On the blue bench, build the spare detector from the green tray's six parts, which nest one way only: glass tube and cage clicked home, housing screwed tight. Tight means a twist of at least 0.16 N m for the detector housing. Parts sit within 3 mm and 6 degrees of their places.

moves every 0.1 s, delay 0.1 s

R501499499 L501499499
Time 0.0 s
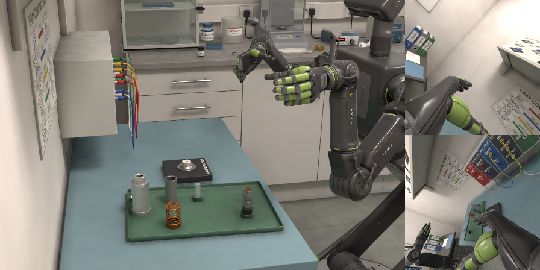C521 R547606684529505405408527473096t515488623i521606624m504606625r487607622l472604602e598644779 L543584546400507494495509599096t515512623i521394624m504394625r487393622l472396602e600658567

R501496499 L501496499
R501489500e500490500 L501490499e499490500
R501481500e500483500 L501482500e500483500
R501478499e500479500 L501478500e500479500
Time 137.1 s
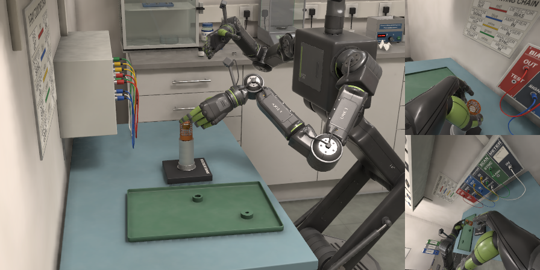C521 R520596729529505405408527473096t515488623i521606624m504606625r487607622l472604602e572634825 L490633630422553533540501592030t515484624i515422626m506457574r490460565l478460558e588650598

Lr500500501
hold
hold
L501499500499500498500t500488500i500512500
L500498500497500493500e490489499
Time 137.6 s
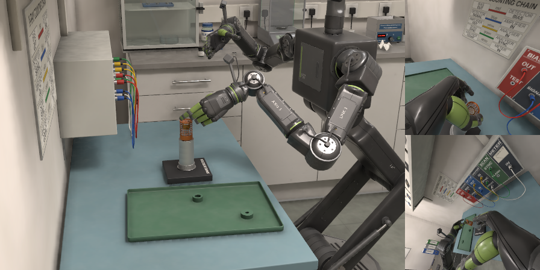C521 R520596729529505405408527473096t515488623i521606624m504606625r487607622l472604602e572634825 L491633630423554533540501592029t515484624i515423626m506457574r490460566l478460559e588649598

L499497500496500489500t500488500i500513500
L499497500495500488500t500491500
L500498500495500488500t499497500i500505500
L500498500495500489500t499497500i500503500
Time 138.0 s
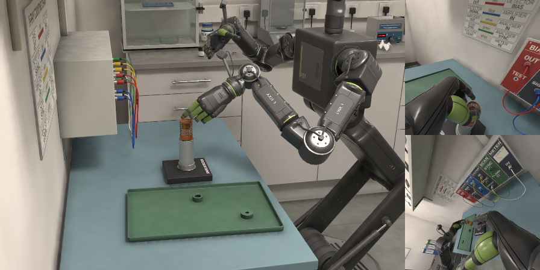C521 R520596729529505405408527473096t515488623i521606624m504606625r487607622l472604602e572634824 L490632631432568529540500592008t515469625i515437626m506457574r490460566l478460559e580642599

L500498500495500489500t500498499i501505499r500500499
L499497500495500489500t501493498i501509498m500500498r500500498l501500499
L499497500495500488500t500499500i499500500m500500501r500501500l501501500
L499497500495499488500i499497501m500500501r500500501
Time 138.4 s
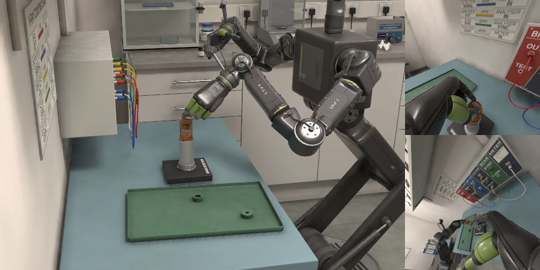C521 R520596729529505405408527473096t515488623i521606624m504606625r487607622l472604602e572634824 L490632631445580524540500592000t515465623i516444625m506457573r490460565l479460559e573636602

L500499500496499491500i499495501r500500501l500500501
L501503500
L502505499
L502505499
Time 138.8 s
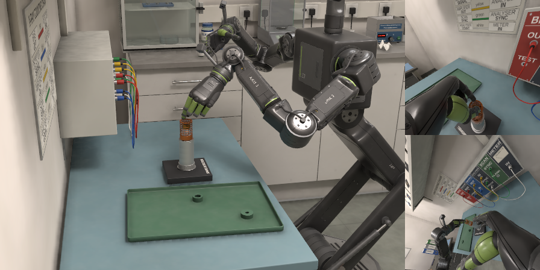C521 R520596729529505405408527473096t515488623i521606624m504606625r487607622l472604602e572634824 L490633631454587519539500592004t515467624i515440626m506456575r490460566l479461560e571634603

L501504499
L501505499
L500507499
L500509499
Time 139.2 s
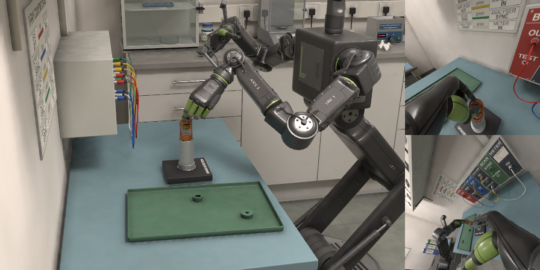C521 R520596729529505405408527473096t515488623i521606624m504606625r487607622l472604602e572634824 L490635631453586520539501592004t516467624i515439626m506456575r490460566l479461560e571635603

L500511499
L500513499t498501500
L499500499500500499500
hold
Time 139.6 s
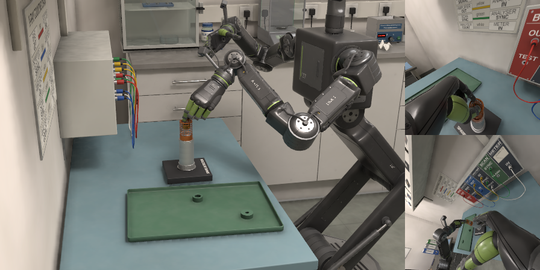C521 R521596729529505405408527473096t515488623i521606624m504606625r487607622l472604602e572634824 L491635631452586520539501592004t517466624i516439626m506456575r490460566l479461560e571636603

L499500499t497501501
Lt499500500
hold
Lt499501500
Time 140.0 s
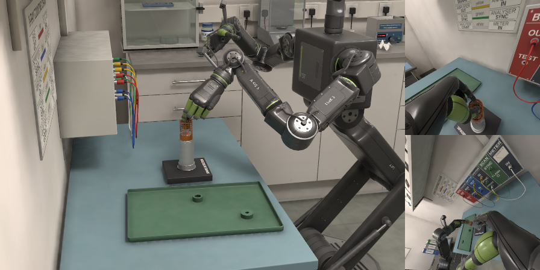C521 R520596729529505405408527473096t515488623i521606624m504606625r487607622l472604602e572634824 L490635631453586520540501592004t515467624i515439626m506456575r490460566l479461560e571635603

L501498499
L501488499500500499500
L501480499
L502485499
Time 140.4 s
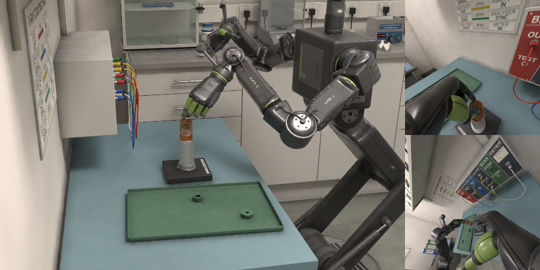C521 R520596729529505405408527473096t515488623i521606624m504606625r487607622l472604602e572634824 L490631631454587520539500592005t514467624i515439626m506456575r490460566l479461560e569633604

L502495500t501500500
hold
L501499499
L502498499t500507500i500493500
L506494497t500519500i500481500
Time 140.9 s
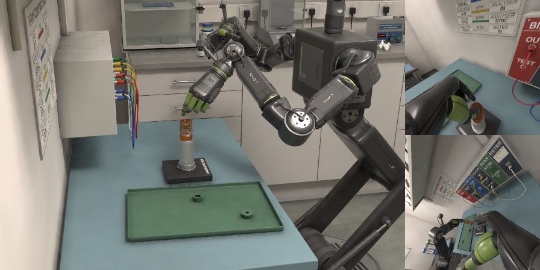C521 R520596729529505405408527473096t515488623i521606624m504606625r487607622l472604602e572634824 L490629631454587520540500592006t515469624i515438626m506456575r490460566l479461560e569632604

L511490495500500501500t500527500i499473500
L519487492501500504500
L527487489503500507500i500489499
L535490485506500511500
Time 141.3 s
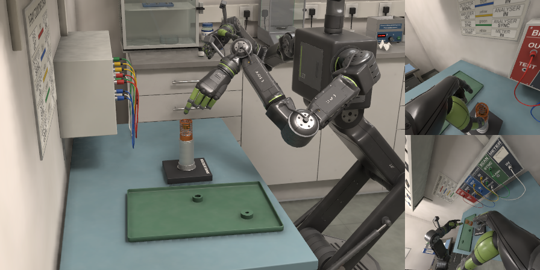C521 R520596729529505405408527473096t515488623i521606624m504606625r487607622l472604602e572634824 L497624628449583521539501592045t515494625i515412626m506456575r490460566l479461560e573633600

L539493483507501515500e543518474
L537495484506501515500i500499500
L531496487506500512500
L522497491505500509500
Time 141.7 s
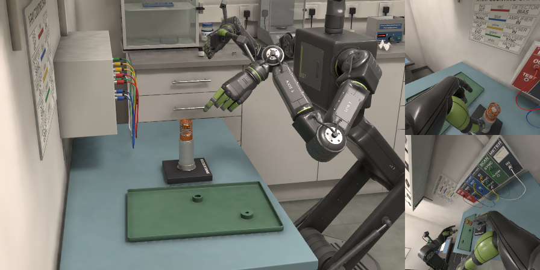C521 R520596729529505405408527473096t515488623i521606624m504606625r487607622l472604602e572634824 L512621621433568529540500592047t515496624i515411625m506456575r490460566l479461560e592641590

L513498494503500506500
L506499497
hold
hold
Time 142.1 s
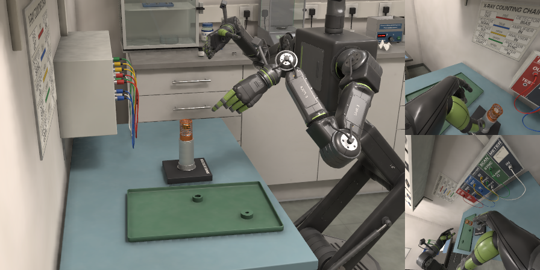C521 R520596729529505405408527473096t515488623i521606624m504606625r487607622l472604602e572634824 L516621620429564530539500592047t515496624i515411625m506456575r490460566l479461560e597643588

hold
hold
L501500500
hold
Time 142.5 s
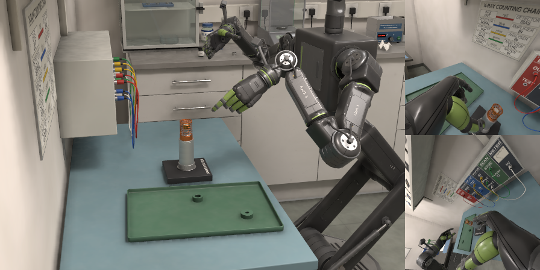C521 R520596729529505405408527473096t515488623i521606624m504606625r487607622l472604602e572634824 L515621620429564530539500592047t515496624i515411625m506456575r490460566l479461560e597643588

hold
hold
hold
hold
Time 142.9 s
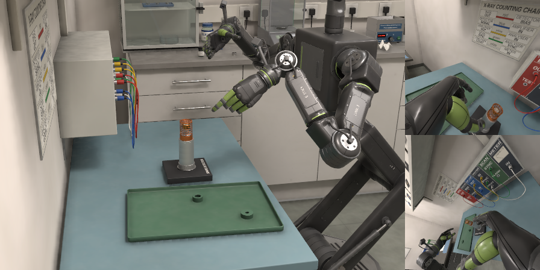C521 R520596729529505405408527473096t515488623i521606624m504606625r487607622l472604602e572634824 L515621620429564530539500592047t515496624i515411625m506456575r490460566l479461560e597643588

done
